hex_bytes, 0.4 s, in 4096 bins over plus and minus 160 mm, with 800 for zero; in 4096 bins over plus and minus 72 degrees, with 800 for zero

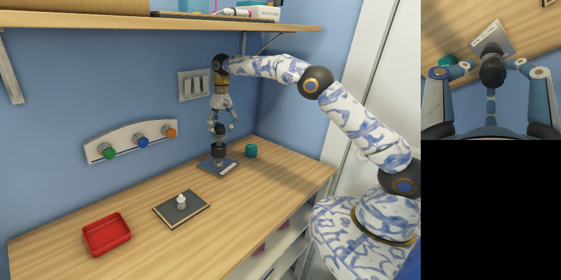R 46 363 834, 1 100 0, -97 1 24, 63, tips 0 -39 146, 34 20 147, -34 20 146. Camera 552, 1 45 89, 100 -2 0

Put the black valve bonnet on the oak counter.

81E80E7FA800804D3D8F7800800800800800800800800800
